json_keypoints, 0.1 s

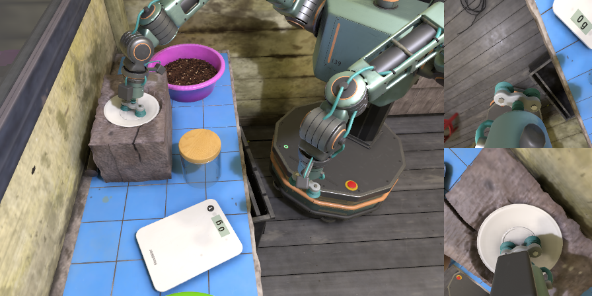R 721 -369 691, 34 4 -94, 26 -96 6, 0. L 604 120 678, 0 0 -100, 0 -100 0, 40. Camera 1067 274 1322, -50 -44 -75, -66 75 0
{"right": {"points": [679.9, -373.9, 803.9, 718.7, -359.6, 690.8, 723.9, -378.9, 691.9]}, "left": {"points": [603.6, 119.9, 798.4, 603.7, 89.9, 678.4, 603.7, 149.9, 678.4]}}

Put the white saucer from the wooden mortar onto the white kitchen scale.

{"right": {"points": [680.3, -373.5, 801.8, 719.2, -358.9, 688.8, 724.4, -378.2, 689.9]}, "left": {"points": [604.1, 120.1, 797.8, 604.1, 90.1, 677.8, 604.1, 150.1, 677.8]}}
